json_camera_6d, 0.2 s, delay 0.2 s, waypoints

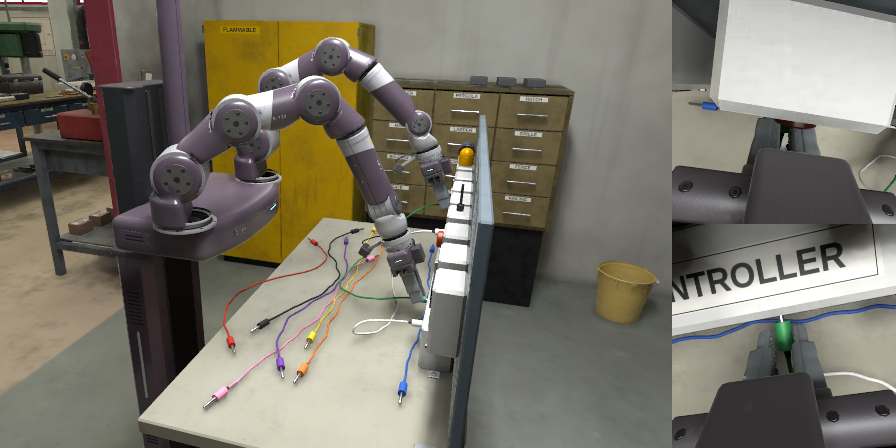R 188 163 1122, 37 91 21, -28 32 -91, 19. L 292 -56 1302, 36 91 22, -27 33 -90, 13. Base. Camera 591, 2 -94 -35
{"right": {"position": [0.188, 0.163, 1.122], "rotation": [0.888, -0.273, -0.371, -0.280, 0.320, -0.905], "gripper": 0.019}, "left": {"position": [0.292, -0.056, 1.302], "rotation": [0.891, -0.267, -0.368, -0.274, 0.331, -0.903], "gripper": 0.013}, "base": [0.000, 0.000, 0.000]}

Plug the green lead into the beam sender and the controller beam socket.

{"right": {"position": [0.187, 0.163, 1.122], "rotation": [0.887, -0.271, -0.375, -0.283, 0.323, -0.903], "gripper": 0.000}, "left": {"position": [0.293, -0.054, 1.301], "rotation": [0.889, -0.265, -0.374, -0.281, 0.328, -0.902], "gripper": 0.000}, "base": [0.001, 0.000, -0.001]}
